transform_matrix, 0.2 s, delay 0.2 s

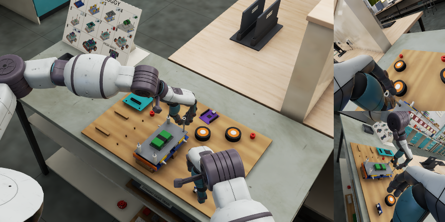R 633 -250 988, 0 0 -100, 71 70 0, 85, tips 21 6 153, 34 110 155, 9 111 155. L 868 -31 899, 6 -4 -100, -86 50 -7, 2, tips 21 -46 153, 34 -68 155, 9 -68 155. Base. Camera 111 -545 1905, 54 42 -72, 61 -79 0
right matrix: -0.700 0.714 0.002 0.633 0.714 0.700 -0.003 -0.250 -0.003 0.000 -1.000 0.988; gripper: 0.085; thumb: 0.021 0.006 0.153; index: 0.034 0.110 0.155; middle: 0.009 0.111 0.155
left matrix: -0.505 -0.861 0.057 0.868 -0.863 0.504 -0.038 -0.031 0.004 -0.068 -0.998 0.899; gripper: 0.002; thumb: 0.021 -0.046 0.153; index: 0.034 -0.068 0.155; middle: 0.009 -0.068 0.155
base: 0.000 0.000 0.000

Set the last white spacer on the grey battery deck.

right matrix: -0.700 0.714 0.003 0.633 0.714 0.700 -0.002 -0.250 -0.004 0.001 -1.000 0.989; gripper: 0.084; thumb: 0.022 0.006 0.153; index: 0.034 0.111 0.154; middle: 0.009 0.111 0.154
left matrix: -0.505 -0.861 0.057 0.868 -0.863 0.504 -0.038 -0.031 0.004 -0.069 -0.998 0.895; gripper: 0.000; thumb: 0.021 -0.051 0.152; index: 0.033 -0.064 0.153; middle: 0.009 -0.064 0.153
